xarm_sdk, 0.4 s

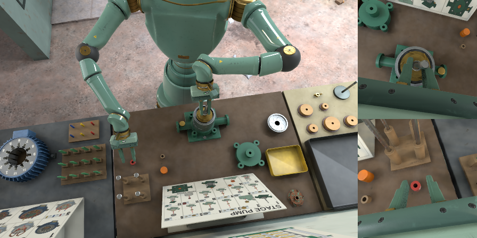R 721 -181 57, 68 18 -71, 27 -96 1, 38. L 496 136 177, 52 14 -84, 25 -97 0, 19. Base. Camera 885 92 1078, -35 -7 -93, -13 99 -2
right.set_servo_cartesian([720.7, -181.0, 57.2, 179.1, -44.7, 16.2])
right.set_gripper_position(291)
left.set_servo_cartesian([495.8, 136.5, 177.4, -179.8, -32.8, 14.3])
left.set_gripper_position(151)
base.move(0.0, 0.0, 0.0)

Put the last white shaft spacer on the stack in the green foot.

left.set_servo_cartesian([495.7, 136.6, 173.2, -179.9, -32.8, 14.3])
left.set_gripper_position(266)
base.move(-0.1, -0.1, 0.0)
